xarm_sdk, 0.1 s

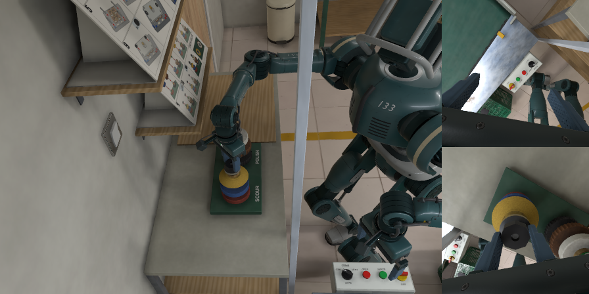R 550 -91 995, -1 0 -100, 25 -97 0, 42. L 349 361 1012, 0 0 -100, 0 -100 0, 110. Base. Camera 768 636 1906, -17 -65 -74, -92 38 -12
right.set_servo_cartesian([549.9, -91.4, 995.4, -179.9, 0.4, 14.4])
right.set_gripper_position(324)
left.set_servo_cartesian([348.8, 360.5, 1011.9, -180.0, 0.0, 0.1])
left.set_gripper_position(850)
base.move(0.0, 0.0, 0.0)

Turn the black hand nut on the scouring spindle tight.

right.set_servo_cartesian([551.0, -92.0, 996.7, -179.9, 0.4, -11.6])
right.set_gripper_position(409)
left.set_servo_cartesian([348.9, 360.6, 1011.8, -180.0, 0.0, 0.1])
base.move(0.0, 0.1, 0.0)
